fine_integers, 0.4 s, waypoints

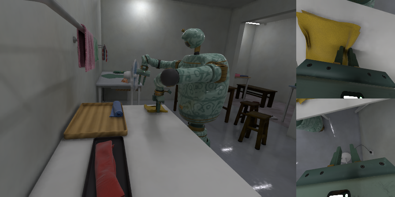R 409 -298 153, 17 6 -98, 98 1 17, 26. L 337 10 14, -1 -7 -100, -1 100 -7, 15. Base. Camera 661 1030 386, -23 -94 -26, -97 22 6
40919,-29784,15270,21473,21709,2578,2622,33733,1018,1362,169,-31334,1031,1526,0,0,0

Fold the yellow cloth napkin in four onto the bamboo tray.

40936,-29792,15262,21473,21710,2575,2622,33799,588,2848,172,-31360,653,936,-4,-7,1
